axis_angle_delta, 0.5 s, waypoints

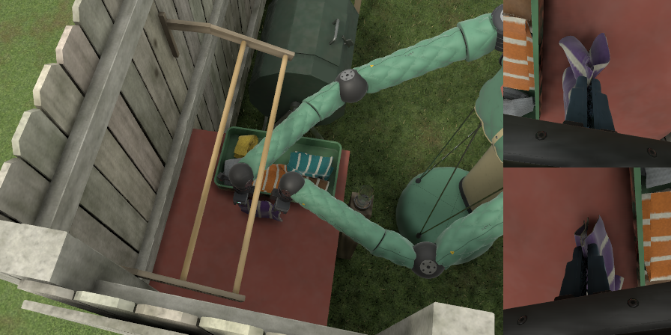R 1074 -17 131, 7 6 -100, -40 -91 -8, 4. L 955 37 137, 27 -3 -96, 39 92 8, 3. Base. Camera 1044 626 1820, -2 -42 -91, -97 21 -8

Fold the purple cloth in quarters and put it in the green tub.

right position: -0.4 -1.9 -1.2; rotation: 0.79 -0.61 0.00 4.8; gripper: 0.0
left position: -0.5 -1.9 -1.2; rotation: 0.90 -0.42 0.11 4.5; gripper: 0.1
base: 0.0 0.0 -0.1
